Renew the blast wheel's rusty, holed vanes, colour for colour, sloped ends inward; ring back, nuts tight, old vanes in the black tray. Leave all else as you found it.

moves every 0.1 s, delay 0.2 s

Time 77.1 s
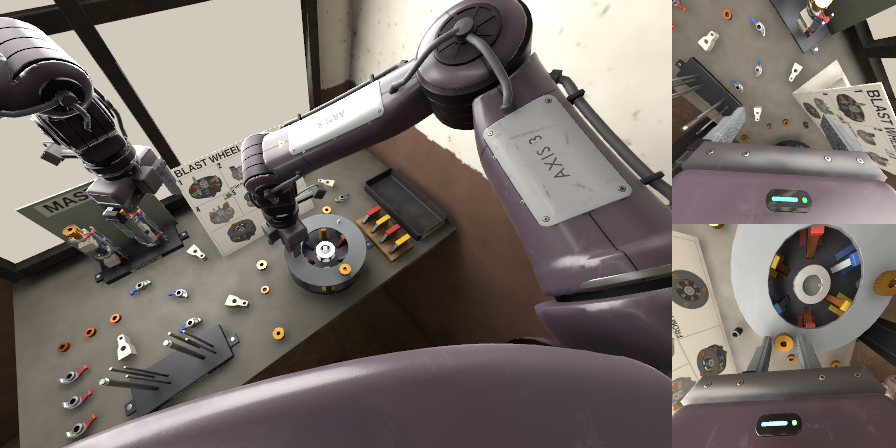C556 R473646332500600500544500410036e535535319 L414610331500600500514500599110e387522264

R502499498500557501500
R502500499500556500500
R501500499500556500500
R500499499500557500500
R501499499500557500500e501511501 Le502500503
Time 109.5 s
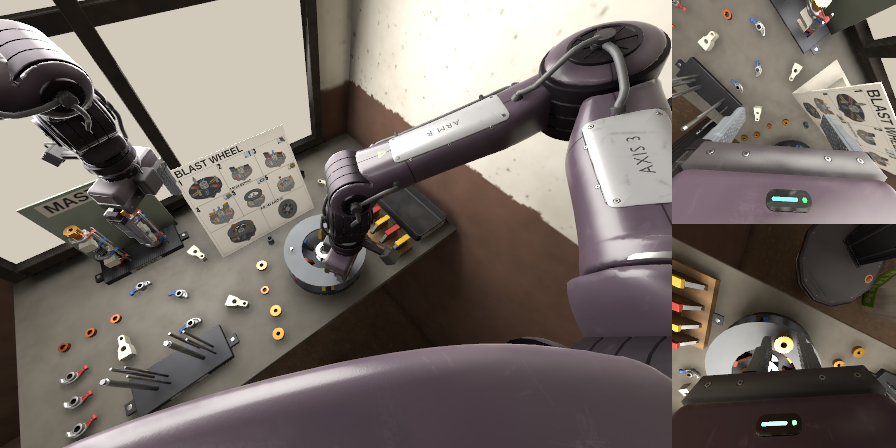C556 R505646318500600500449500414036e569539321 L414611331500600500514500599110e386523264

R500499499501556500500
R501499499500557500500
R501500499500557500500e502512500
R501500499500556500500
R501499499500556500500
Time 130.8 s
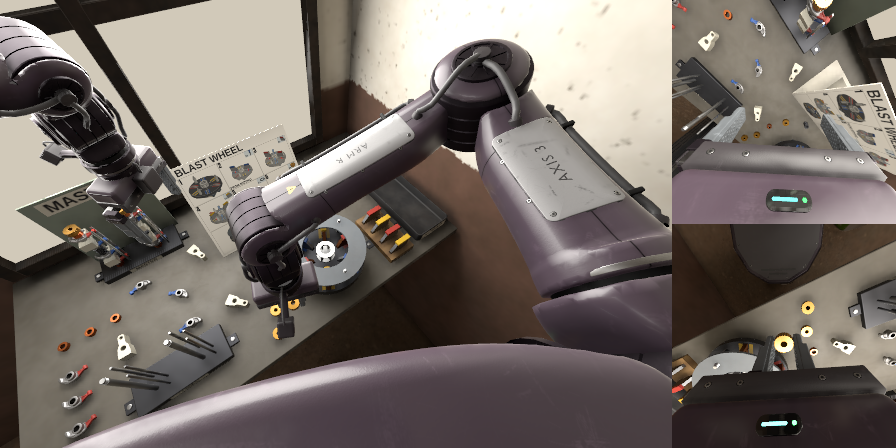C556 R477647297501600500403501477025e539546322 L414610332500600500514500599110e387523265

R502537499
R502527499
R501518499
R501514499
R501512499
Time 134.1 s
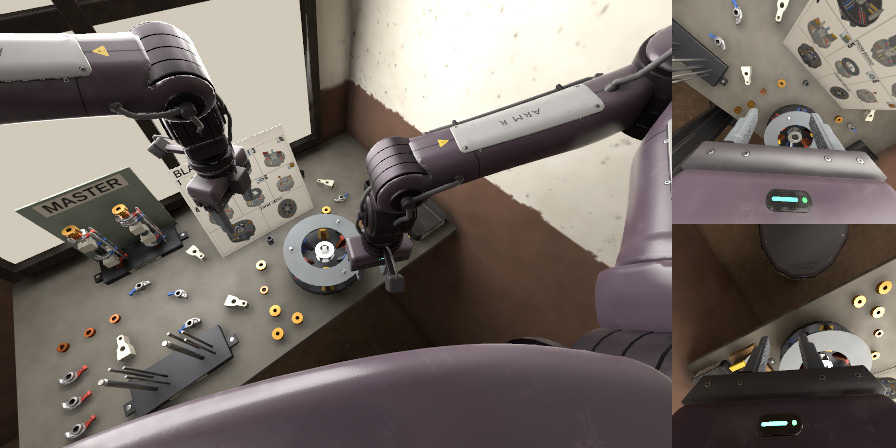C556 R525635313500600500402500478041e592536311 L458611333499600500530500596075e408518283

R554498518e542507464 L561503502500506499500e546504521
R551498517e535509465 L559505502501506499500
R544498515e526508470 L546515501501505499500
R532498510 L525531499500503500500
R518498506 L508541500
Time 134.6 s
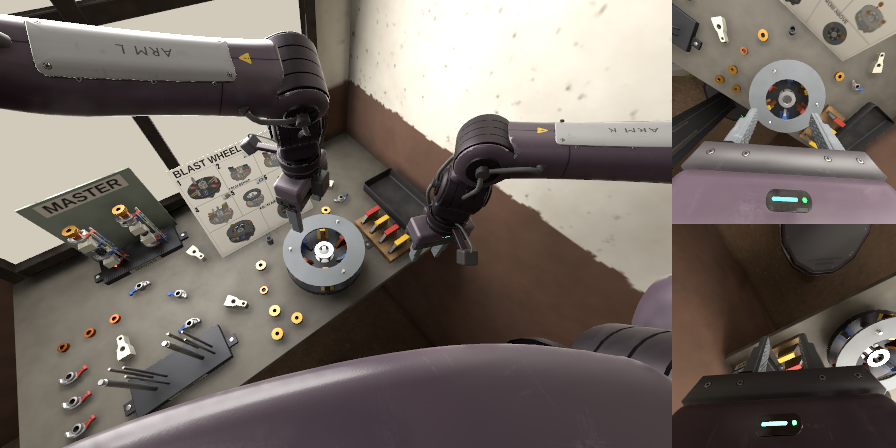C556 R553635323499600500402499478041e614540291 L490615334500600500541500591075e431521294

R506498503 L500544500
L498540499
L498533498
L499522498
L500509498
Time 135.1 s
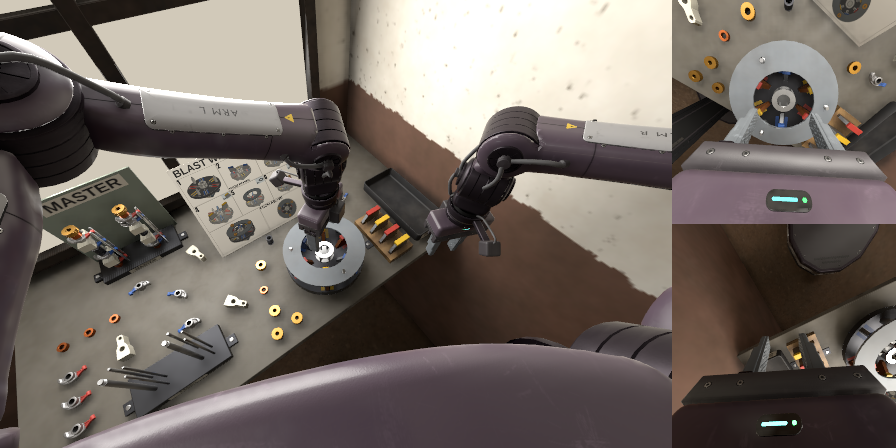C556 R558634325500600500402500478041e617542287 L493637334499600500541500591075e437534298

hold
hold
hold
hold
L499499499
R498499499 L498499499
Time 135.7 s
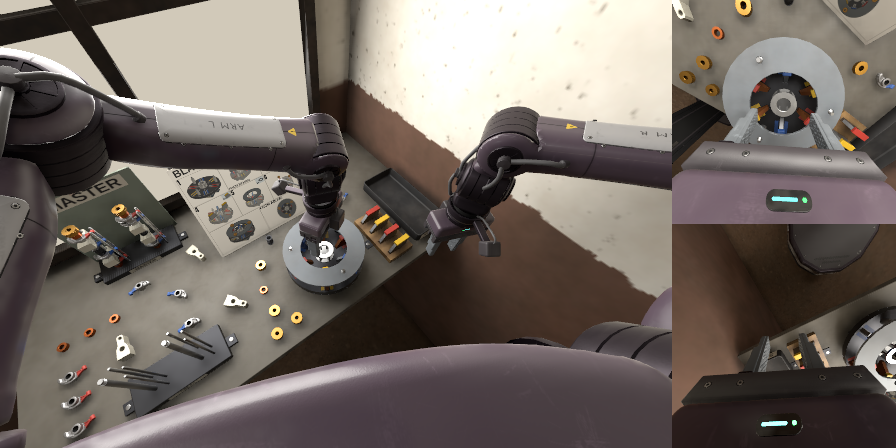C556 R558634325500600500402500478041e617542287 L493639334499600500541500591075e437535299

hold
R498499499
hold
hold
L499507498
L499515498
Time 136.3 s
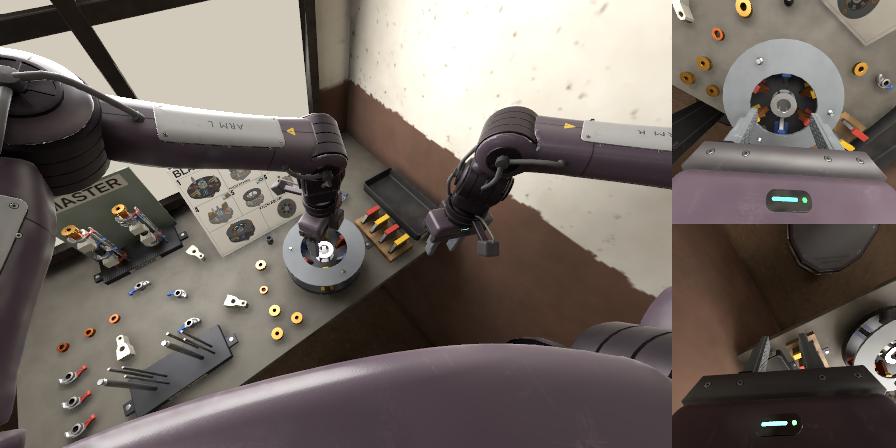C556 R558634325500600500402500478041e616541288 L492639335499600500541500591075e436535298

L499518499
L500516499
L500514498
L499511499
L499506499
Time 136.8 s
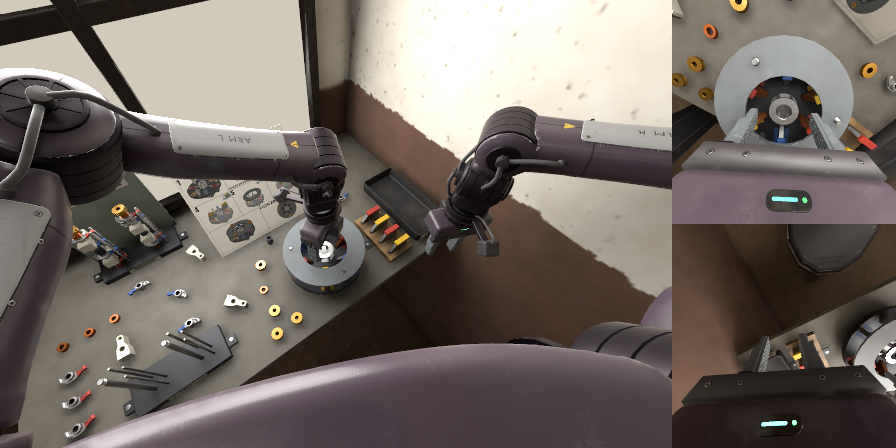C556 R558634325500600500402500478041e616541288 L492647334499600500542500591075e438541299

L499502499
hold
hold
R499499498500500500485 L499499498500500499535
L499500498
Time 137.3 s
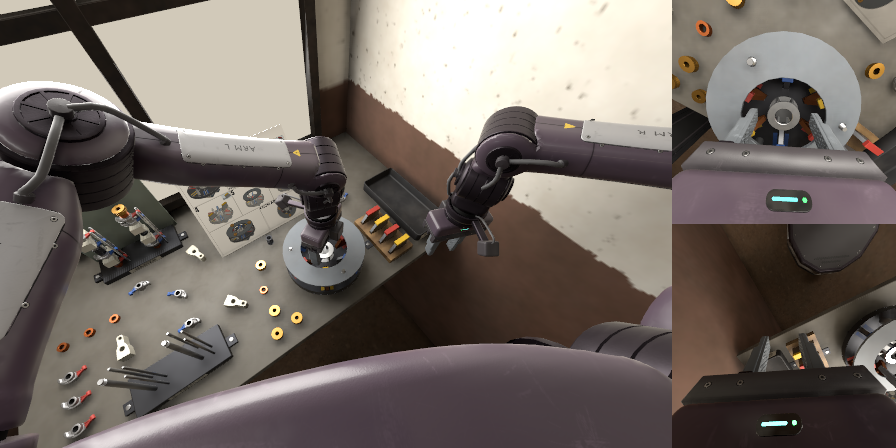C556 R558634325500600500402500478041e616541288 L492650334499600500541500591075e438542300

hold
hold
hold
L500499499
hold
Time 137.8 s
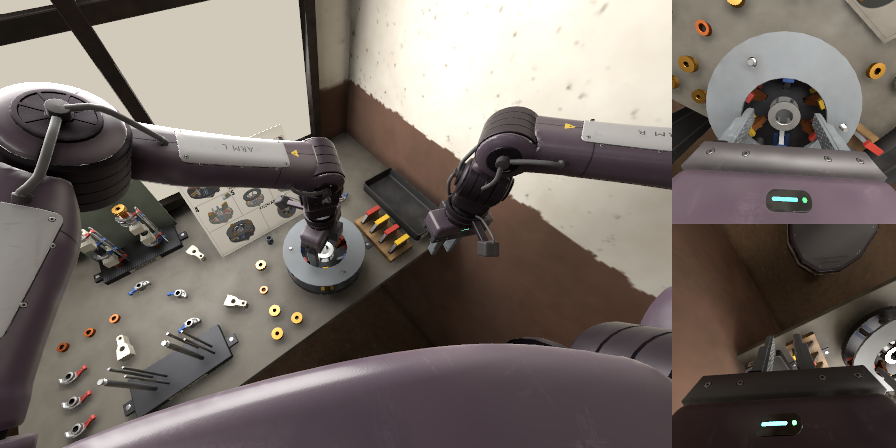C556 R558634325500600500402500478026e616541288 L492650334500600500541500591094e437543300

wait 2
L500497499
L500487499
L499474499
L499457499
R498499499500499500500 L497448497
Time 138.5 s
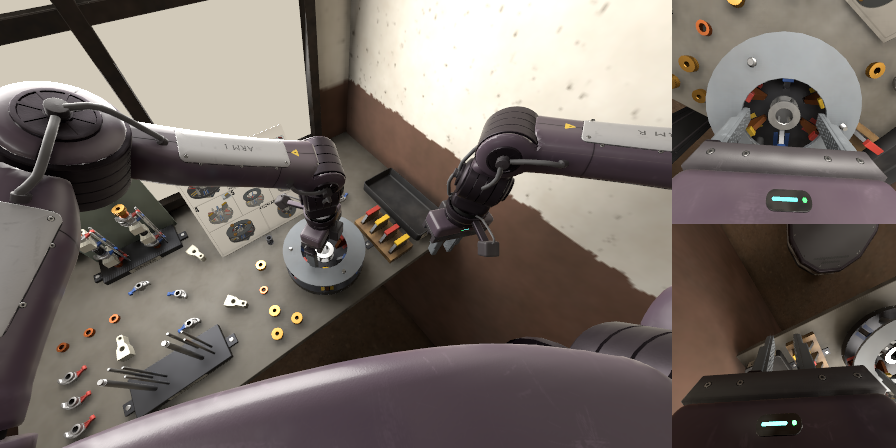C556 R558634325500600500402500478026e617541287 L492649334500600500542500591096e437542299

R489499502500489500500 L483450495
R478499506501477500500 L466460492
R467499511501465500500 L449477489e459481484
R460499514500458500500 L440491487500500500500e454487480
R458499515500455500500 L437497486e453493477
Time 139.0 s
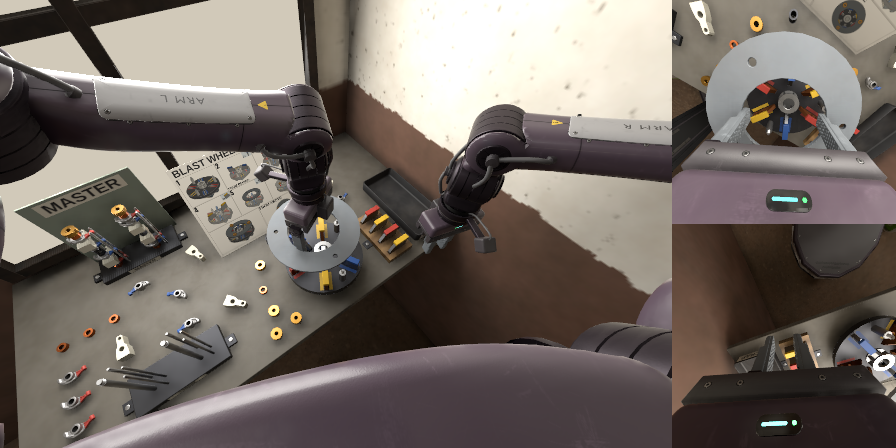C556 R553634327500600500408500461026e612540292 L485626333500600500542500591096e426528295

R459499514500453500500 L439497485e455496474
R459499514500453500500e457488528 L440497484e457497471
R459499514500454500500e456489524 L440497485e461498469
R459498515501454501500e456491521 L439497485e464499466
R459500515500454501500 L439497485e467501465
